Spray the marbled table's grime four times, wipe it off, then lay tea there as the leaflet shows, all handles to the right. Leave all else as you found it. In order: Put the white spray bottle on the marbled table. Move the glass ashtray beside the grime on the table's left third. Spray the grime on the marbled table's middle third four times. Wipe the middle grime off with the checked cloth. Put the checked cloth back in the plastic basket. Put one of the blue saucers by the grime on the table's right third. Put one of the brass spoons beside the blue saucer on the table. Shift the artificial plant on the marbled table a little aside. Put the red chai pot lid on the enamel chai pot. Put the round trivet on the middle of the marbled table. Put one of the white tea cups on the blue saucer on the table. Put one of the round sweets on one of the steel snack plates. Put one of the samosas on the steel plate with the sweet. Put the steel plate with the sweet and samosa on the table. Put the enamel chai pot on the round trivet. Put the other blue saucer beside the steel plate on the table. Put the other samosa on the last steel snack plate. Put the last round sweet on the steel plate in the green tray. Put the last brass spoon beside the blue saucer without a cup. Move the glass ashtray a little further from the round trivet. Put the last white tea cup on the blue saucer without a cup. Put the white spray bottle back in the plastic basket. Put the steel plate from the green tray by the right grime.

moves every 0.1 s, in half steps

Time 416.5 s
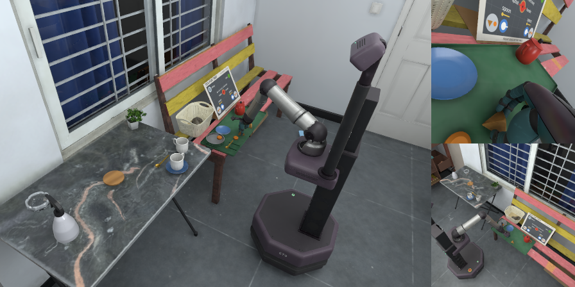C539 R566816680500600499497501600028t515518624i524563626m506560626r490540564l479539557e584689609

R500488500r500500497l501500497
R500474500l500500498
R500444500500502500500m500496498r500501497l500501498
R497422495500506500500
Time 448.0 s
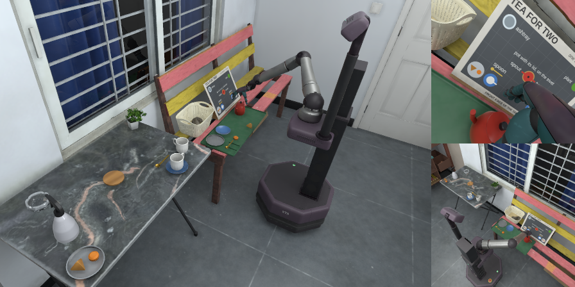C539 R565791747500600500412500548096t515488623i521604625m504605625r488606621l472604603e655685708

R517514526500498500500
hold
hold
hold
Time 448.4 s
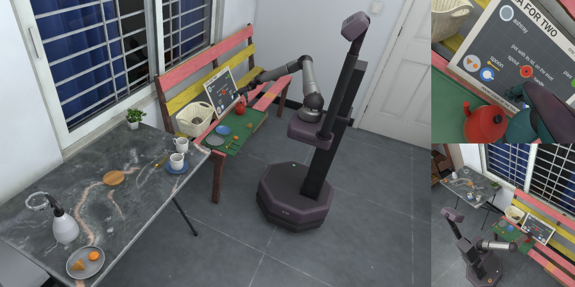C539 R567793751500600499412500548096t515488623i521604625m504605625r488606621l472604603e659690710

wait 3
R498498498
R497498495
hold
hold
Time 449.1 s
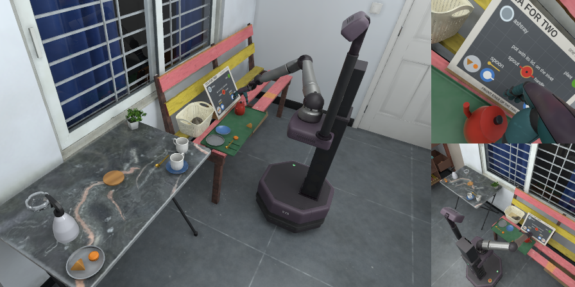C539 R567793750500600499412500547096t515488623i521604625m504605625r488606621l472604603e659690710

hold
R500498498
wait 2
R501522496502498500500
R501548494
R502574492
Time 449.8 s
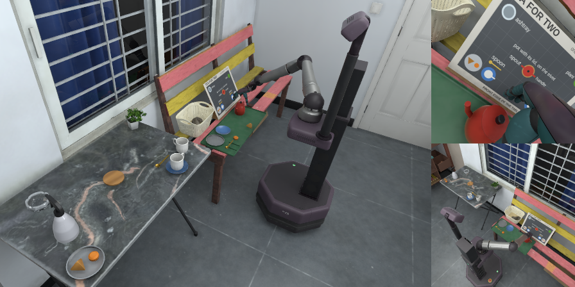C539 R567794750500600500412500547096t515488623i521604625m504605625r488606621l472604603e657691710

R499584494
R501576496
R500560498
R500536498
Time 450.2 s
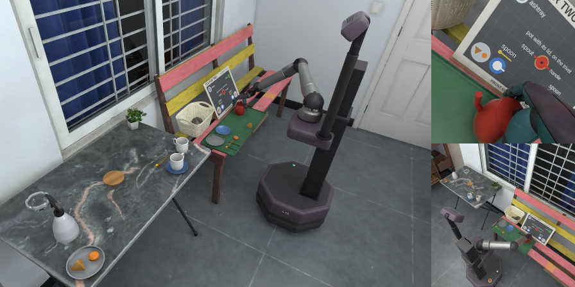C539 R567808749500600500412500547096t515488623i521604625m504605625r488606621l472604603e653697712

R500518498
hold
hold
hold
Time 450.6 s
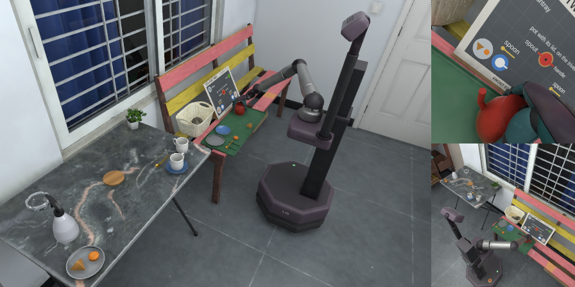C539 R567810749500600500412500547096t515488623i521604625m504605625r488606621l472604603e651698712

hold
Rt500510501i500489500m500488500r500488500l500493504
hold
Rt500513501i500488500m500488500r500488500
Rt500512500i500502500m500488500r500488500l501491504
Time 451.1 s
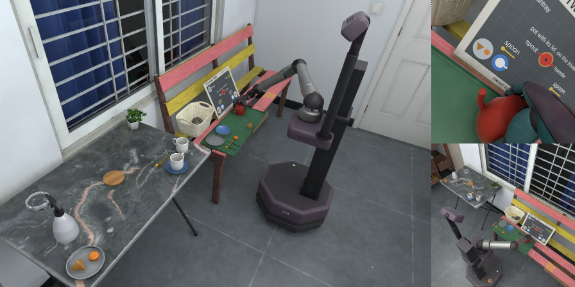C539 R567810749500600500412500547080t515499624i521593625m504594625r488593622l472597606e651698712

Rt500501500i500498500m500500499r500494500l501492503
Rt500505501i500494501m500499500
Rt499512501i500491500m500498500r500499500
Rt500517501i500492500m500496500
R500490498
